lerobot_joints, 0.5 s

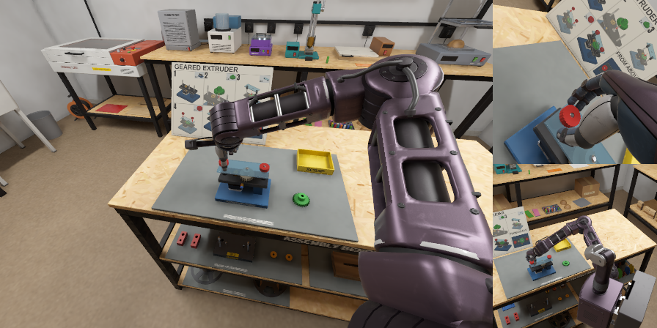R joints 118 41 -120 111 67 -68 91, 535 -145 127, 0 1 -100, 97 -24 -1, 33, tips 13 16 104, 20 62 105, 5 62 105, -8 34 55, -18 32 50. Torso joints 604. Base. Head -24 42. Camera 128 -36 492, 68 -30 -67, -40 -92 0
{"j1.pos": 117.6, "j2.pos": 40.6, "j3.pos": -120.3, "j4.pos": 111.4, "j5.pos": 66.9, "j6.pos": -67.8, "j7.pos": 90.7, "grip.pos": 41, "thumb_x.pos": 12.8, "thumb_y.pos": 16.5, "thumb_z.pos": 104.3, "index_x.pos": 19.9, "index_y.pos": 62.0, "index_z.pos": 105.1, "middle_x.pos": 4.9, "middle_y.pos": 62.1, "middle_z.pos": 104.8, "ring_x.pos": -8.5, "ring_y.pos": 33.7, "ring_z.pos": 55.3, "little_x.pos": -17.9, "little_y.pos": 32.4, "little_z.pos": 49.8, "t1.pos": 603.6, "forward.pos": 0.0, "left.pos": 0.0, "turn_left.pos": 0.0, "pan.pos": -23.7, "tilt.pos": 41.7}

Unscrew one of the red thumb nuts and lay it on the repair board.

{"j1.pos": 127.0, "j2.pos": 13.2, "j3.pos": -141.4, "j4.pos": 93.4, "j5.pos": 100.1, "j6.pos": -77.6, "j7.pos": 133.0, "grip.pos": 33, "thumb_x.pos": 12.8, "thumb_y.pos": 21.5, "thumb_z.pos": 104.3, "index_x.pos": 19.9, "index_y.pos": 58.0, "index_z.pos": 105.1, "middle_x.pos": 4.9, "middle_y.pos": 58.1, "middle_z.pos": 104.8, "ring_x.pos": -8.5, "ring_y.pos": 33.7, "ring_z.pos": 55.3, "little_x.pos": -17.4, "little_y.pos": 32.7, "little_z.pos": 50.4, "t1.pos": 603.9, "forward.pos": -0.1, "left.pos": 0.0, "turn_left.pos": 0.0, "pan.pos": -23.5, "tilt.pos": 41.8}
